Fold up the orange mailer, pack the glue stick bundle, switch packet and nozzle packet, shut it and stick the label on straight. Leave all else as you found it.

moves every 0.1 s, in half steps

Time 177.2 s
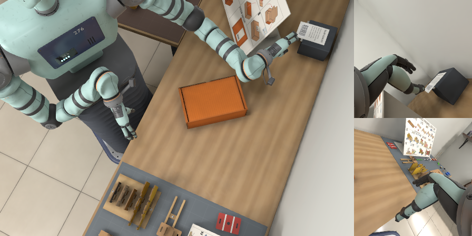C570 R436773343524597502508500400081t513489603i518587605m503590605e360768351 L581766413562562548452579461043t513489604i517433606m503433605e492754438

L498496539500494500500 B499500485
L497496535500494500500e500496519 B500500486
L495496529500494500500 B500499488
L496496525 B500499490
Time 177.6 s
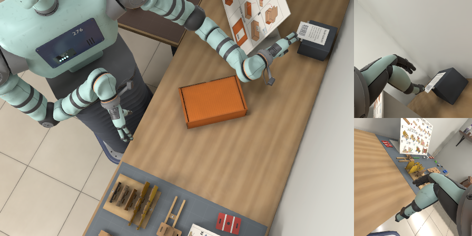C570 R434773341524597501504500400081t513489603i518587605m503590605e358768352 L581766413562562548451578461043t513489604i517433606m503433605e493753438

L497496520502496499500 B499500492
L498496518 B499500493
L498496516500498500500 B500500495
L497496510 B500500497
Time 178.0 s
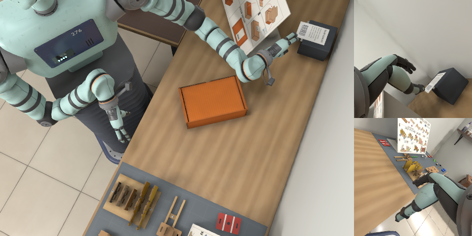C570 R432773340524597501502500400081t513489603i518587605m503590605e357768353 L581766413562562548452579462043t513489604i517433606m503433605e493753439

hold
hold
hold
L504508511501496497500t500498500i500501500m500501500
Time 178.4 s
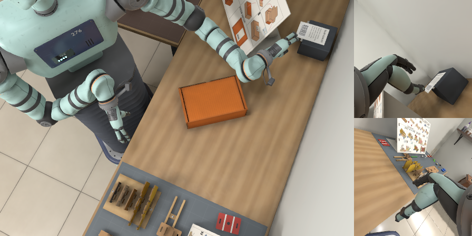C570 R432773340524597501502500400081t513489603i518587605m503590605e356768353 L581766413562562548451579462043t513489604i517433606m503433605e493753439

L513524523503492497500t500494500i500505500m500505500
L522538532505488496500
L527548541506484493500t500495500i500506500m500505500
L529550545506484493500t500496500i500506500m500505500
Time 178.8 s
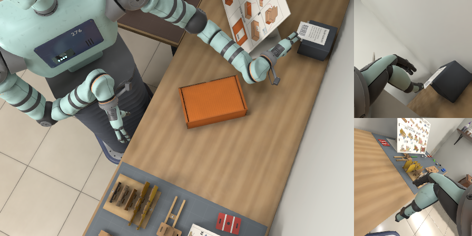C570 R432773340524597501502500400081t513489603i518587605m503590605e356768353 L586775420559558556458582460033t513484604i517437606m504437605e495753434

L526546543506486493500t500499500i500502500m500502500
L520536535504488494500t501490498i500508498m500503499
L513526527503492497500t500499500i500501500m500502500
L506512515t500494499i500505499m500502500
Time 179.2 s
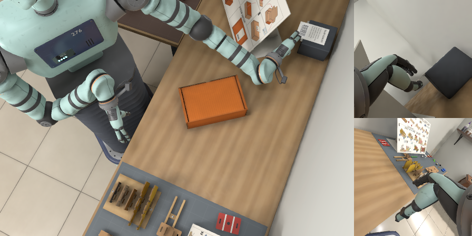C570 R432773340524597501502500400081t513489603i518587605m503590605e356768353 L591784428556553564465585460022t513478604i517444605m504441605e499750425

L500500504t501486497i500509498m500506499
Lt499502500i500498500m500500501
Lm500499500
Lt499509502
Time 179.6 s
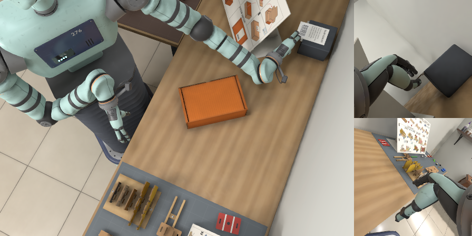C570 R432773340524597501502500400081t513489603i518587605m503590605e356768353 L592784429556553564465585460015t513473603i517447604m504444605e499749424

hold
hold
L496494500
hold
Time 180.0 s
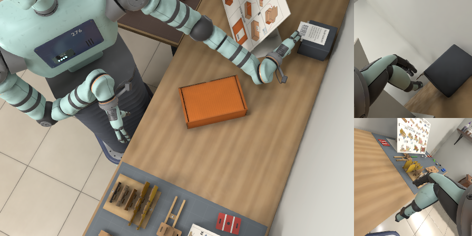C570 R432773340524597501502500400081t513489603i518587605m503590605e356768353 L591784428556553564465585460026t512480605i517442605m504442605e499750425

hold
hold
L509496518t500494500i500504500m500504500
L519496536
L515498533t500494500i500504500m500504500
